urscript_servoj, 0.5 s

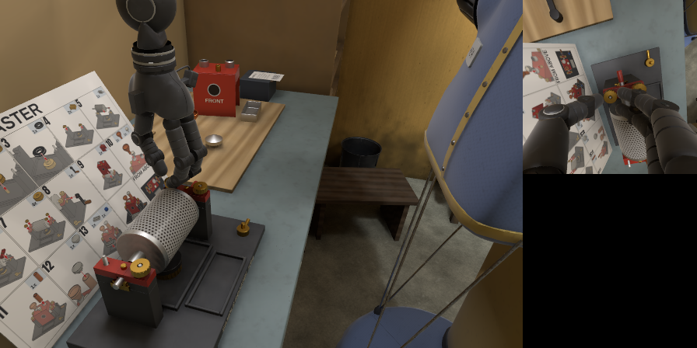R joints 125 -1 -120 102 -53 28 37, 660 182 955, 0 -1 -100, -92 40 0, 21, tips 0 -22 176, 15 21 178, -15 21 178. Torso joints 606. Camera 420 673 1293, 13 -83 -55, -98 -18 3
servoj([2.1771, -0.0227, -2.0979, 1.7876, -0.9273, 0.4803, 0.6463])
rq_move(220)
set_thumb([0.000, -0.022, 0.176])
set_index([0.015, 0.021, 0.178])
set_middle([-0.015, 0.021, 0.178])
set_torso([0.606])

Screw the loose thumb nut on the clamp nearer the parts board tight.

servoj([2.1811, -0.0317, -2.1197, 1.7903, -0.8971, 0.4775, 0.4675])
rq_move(219)
set_thumb([0.000, -0.023, 0.177])
set_middle([-0.015, 0.022, 0.178])
